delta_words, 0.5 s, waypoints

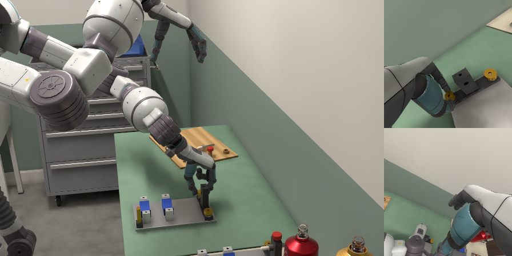R -52 370 1521, 0 100 0, 100 0 3, 119, tips 21 -14 152, 30 130 154, 6 130 155. L 19 841 1538, 0 100 1, -98 0 -19, 10, tips 21 -36 153, 23 -79 155, 9 -55 79. Camera 892, -1 37 93, 100 2 0

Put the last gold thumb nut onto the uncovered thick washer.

R right 0 L right 0 open 7t500505500i500495500m500500503
